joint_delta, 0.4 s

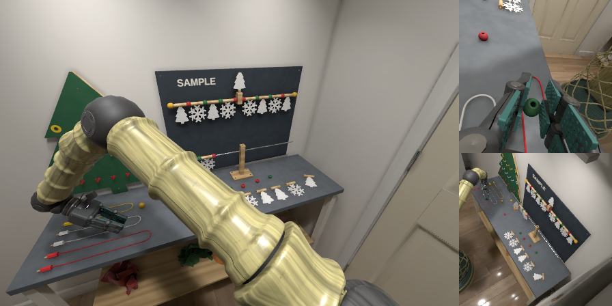R joints 115 -11 26 72 -35 -103 -8, 724 -30 84, -53 -63 -57, -76 65 -1, 22. Torso joints 560. Base. Head -41 31. Camera 119 -58 653, 65 -56 -51, -65 -76 0

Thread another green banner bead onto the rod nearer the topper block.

R613603519665398734483497 B500500500 E500500
